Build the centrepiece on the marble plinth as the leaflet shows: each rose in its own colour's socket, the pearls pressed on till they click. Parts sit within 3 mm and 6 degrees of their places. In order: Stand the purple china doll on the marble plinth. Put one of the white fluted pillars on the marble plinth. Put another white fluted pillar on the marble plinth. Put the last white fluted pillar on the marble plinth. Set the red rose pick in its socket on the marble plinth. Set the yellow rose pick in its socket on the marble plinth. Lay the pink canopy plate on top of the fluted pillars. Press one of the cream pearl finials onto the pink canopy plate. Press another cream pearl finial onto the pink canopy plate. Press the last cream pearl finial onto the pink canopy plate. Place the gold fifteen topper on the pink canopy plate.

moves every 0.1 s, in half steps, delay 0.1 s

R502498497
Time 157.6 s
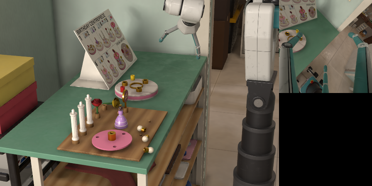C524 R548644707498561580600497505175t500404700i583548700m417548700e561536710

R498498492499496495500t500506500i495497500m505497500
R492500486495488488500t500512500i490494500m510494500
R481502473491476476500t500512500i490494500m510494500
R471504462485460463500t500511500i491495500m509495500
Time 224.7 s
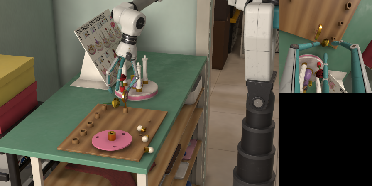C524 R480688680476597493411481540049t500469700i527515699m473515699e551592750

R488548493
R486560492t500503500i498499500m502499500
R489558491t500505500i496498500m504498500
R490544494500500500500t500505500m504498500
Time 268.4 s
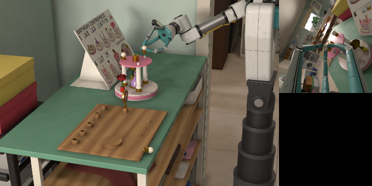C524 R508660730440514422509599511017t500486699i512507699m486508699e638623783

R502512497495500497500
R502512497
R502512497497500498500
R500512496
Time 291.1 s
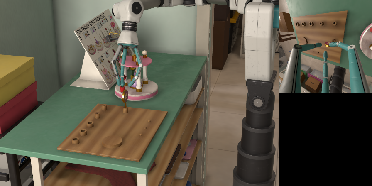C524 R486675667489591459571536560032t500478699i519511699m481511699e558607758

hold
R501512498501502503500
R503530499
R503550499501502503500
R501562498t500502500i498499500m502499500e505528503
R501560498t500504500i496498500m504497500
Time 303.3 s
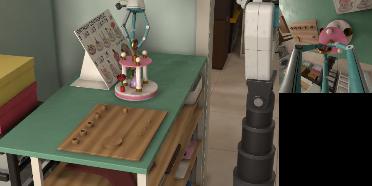C524 R496654721495590457578531555025t500481698i516507698m482510699e585600777

hold
Ri501501500
Rt500499500
hold
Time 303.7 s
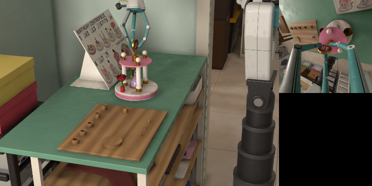C524 R496654721495590457578531555031t500478699i519511699m481511699e585600777

hold
R502476497
R504454498t500497500i503502500m497502500
R513418494t500491500i508505500m492505500
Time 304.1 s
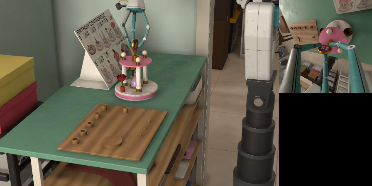C524 R496653721495590457578531555032t500477699i519511699m481511699e585599776

R529396489t500487500i512507500m488507500
R561392483i509505500
R588404477
R590426476
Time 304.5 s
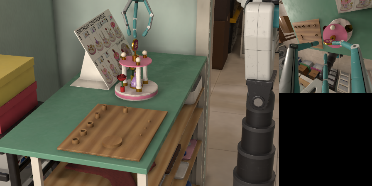C524 R500640720494590457578531555057t500465699i530518699m470517699e587594777

R576446482
R548466486
hold
R509492493501498498500
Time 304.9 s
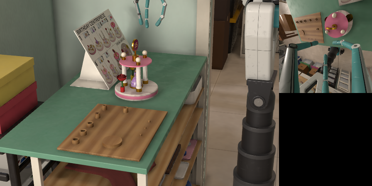C524 R513629717494590457578531555060t500464699i531518699m469518699e595591780

hold
hold
hold
hold
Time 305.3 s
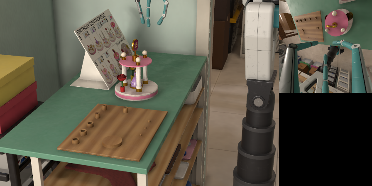C524 R513629717495590457577530555060t500464699i531518699m469518699e595591780

R482502503500502500500t500505500i496498500m504498500
R458508508500504500500
R424528516500510500500t500505500i496498500m504498500
R404548518500512500500t500505500i496497500m504497500e448514481
R416570516500512500500i496498500m504497500e460522488
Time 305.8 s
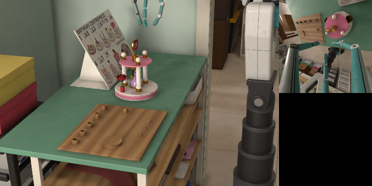C524 R508630719494590457579530554051t500469699i528516699m472516699e591592778

R447584511t500504499i495497499m505497499e480528495
R476584505t500501500i499499500m501499500
R493578500t500503499i496498499m504498499
R499568497t500500501i499500501m501500501
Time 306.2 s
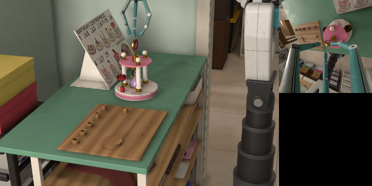C524 R497644721493590457581530550040t500473699i523513699m477513699e586597777

R499558497t500506501i495497501m505497501
R502540497t500510501i492495501m508495501
Rt500504499i494496498m506497498
Rt500502500i498499500m502499500
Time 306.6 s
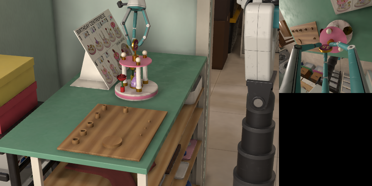C524 R496653721492590458581530550028t500480700i518510700m482510700e586600777

Rt500505500i496498500m504498500
Rt500510500i497499501m506497501
Rt500505500i496497500m504497500
Rt500504500i496497500m504497500
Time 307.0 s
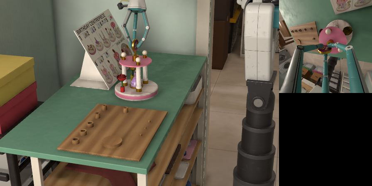C524 R497654721492590458581530550015t500487699i512507700m488507700e587600777

Rt500502499i497498498m504498498
Rt500507498i493496497m509495497
Rt500510496i489495495m514492494
Rt500510496i488495496m514491494
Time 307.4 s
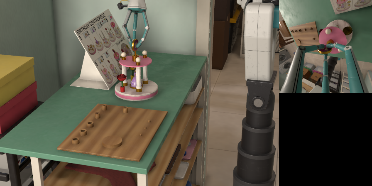C524 R497654721492590458581530550009t500490699i510504698m490507700e587600777

Ri490498497m515489493
R501498498500494500500i492500498m515488493
R499498497500488500500m513488494
R498498499500484500500i492501498
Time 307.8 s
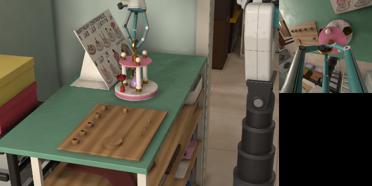C524 R497654721492590458581530550004t500493698i506502697m491507699e587600777

R498498499500482500500
R501496498500486500500
Ri491502498m513487494
hold
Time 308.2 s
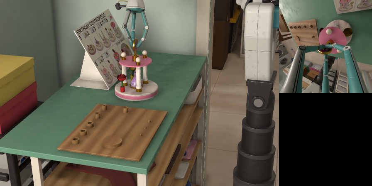C524 R496654721497590457576531557004t500493698i506502697m490507699e584600776

R502498497
hold
Rt500508498i491496497m515491494
hold
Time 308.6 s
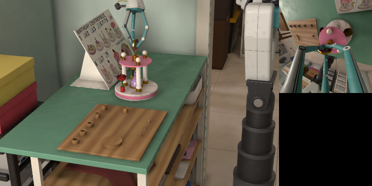C524 R497654721497590457575531558004t500493698i506502697m489506700e584600776

hold
R500498496500494500500
R498498496500488500500
R498498496500488500500
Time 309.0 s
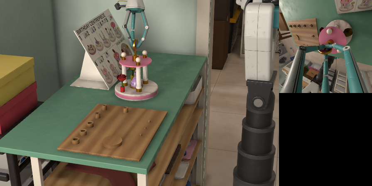C524 R497654721497590457575531559004t500493698i506501698m490507700e584600776

Rt500506497i493498497m511492495
Rt500502499i498499499m504497499
Rt500499500i501500500m499500500
Rt500499500i501501500m499501500
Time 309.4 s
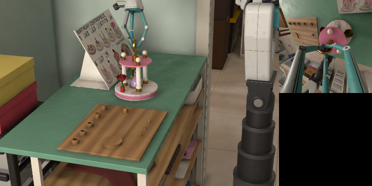C524 R496654721499590456572531562005t500493698i506501698m489508700e582601775

Rt500498500i502501500m499501500
Rt500498500i502502500m499501500
Rt500494500i505504500m496502499
Rt500488500i510507501m491504499
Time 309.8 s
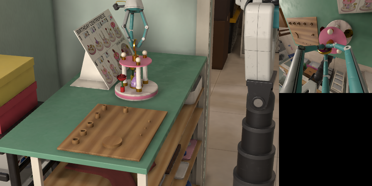C524 R496654721499590456572531562010t500490698i509503698m487509700e582601775

Rt500485501i514509502m489505500
Rt500489501
Ri506504501m497501500
Rt500498500i502502500
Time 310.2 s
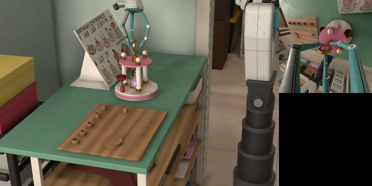C524 R496654721499590456572531562040t500474699i523512699m477514700e582601775

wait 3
Rt500505500i495497500m505497500
Rt500511500i490495500m510494500
Rt500511500i490494500m510494500
Rt500511500i490494500m510494500
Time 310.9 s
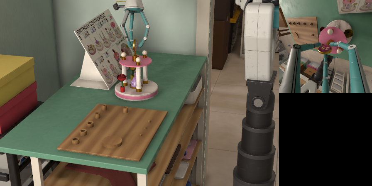C524 R496654721499590456572531562030t500479699i519511699m482511700e582601775

Rt500502500i496498499m504498499
Rt500507498i491495497m509495497
Rt500510496i487493494m514492494
Ri487493495
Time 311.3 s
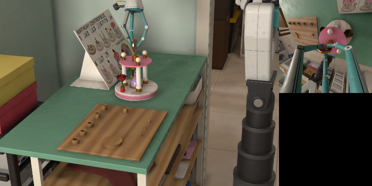C524 R496654721499590456572531562012t500487699i510505699m489506699e582601775

R502498497502502501500i490498497m515491494
R502498497502506501500i492501498m515489493
R502496497500510500500m514490494
R502496497500514500500i492502498m513490494
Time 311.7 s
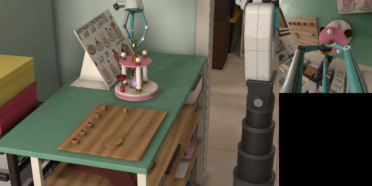C524 R496654721499590457573530561005t500491697i506501697m490506699e583600775

R502496497500514500500i491502498
hold
Rt500503499i496501499m507495497
Rt500499500i500499500m501500500
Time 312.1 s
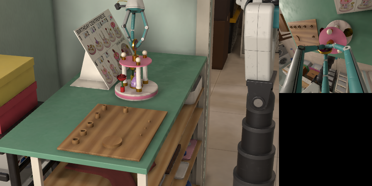C524 R496654721496590457577530557005t500492697i506501697m490506699e584600776

Ri501500500m499500500
Rt500498500i502501500m499500500
Rt500498500i502502500m499501500
Rt500497500i502502500m498501500
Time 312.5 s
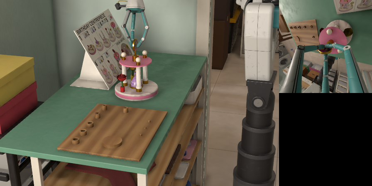C524 R496654721496590457577530556009t500490697i508501697m488507699e584600776

Rt500490501i509507501m493504500
Rt500486502i513510502m489506500
Ri512509502
Rt500494501
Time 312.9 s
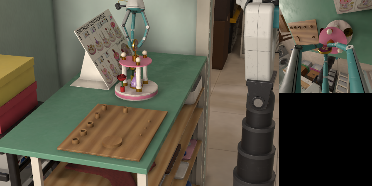C524 R496654721496590457577530556028t500479699i516508698m481511699e584600776

hold
Ri501501500
Rt500499500i501501500
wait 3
R502482497t500495500i505503500m495502500
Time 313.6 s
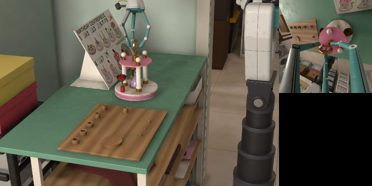C524 R496654721496590457577530556042t500473700i524513699m477514699e584600776

R502462497t500491500i508505500m492504500
R502430497
R505406496
R518388492e507454500
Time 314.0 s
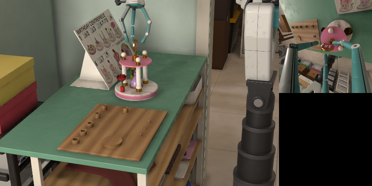C524 R496648721496590457577531556059t500464700i531518699m469518699e584599776

R539382488e520448502
R566398483e543458514
R587424479e555480521
R584450480e559492523
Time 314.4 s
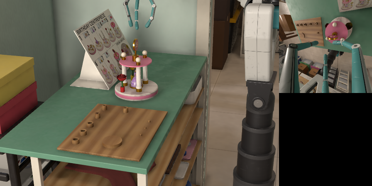C524 R504629719495590457577531556060t500464700i532518699m469518699e588590777

R571474481
R545488487
hold
hold
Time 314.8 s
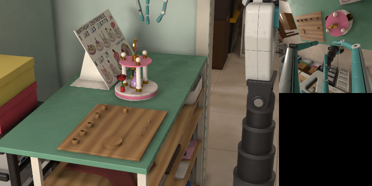C524 R513626717495590457577531556060t500464700i532518699m469518699e594590779

hold
hold
hold
hold
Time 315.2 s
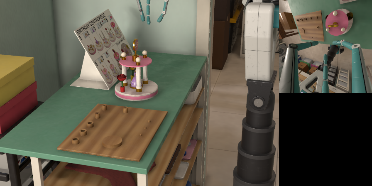C524 R514626717496590457577531556060t500464700i532518699m469518699e594590779

hold
hold
hold
hold
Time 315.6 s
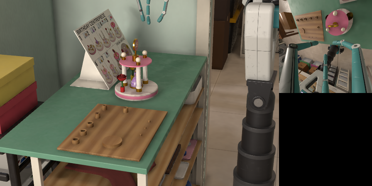C524 R514626717496590457577530556060t500464700i532518699m469518699e594590779

done
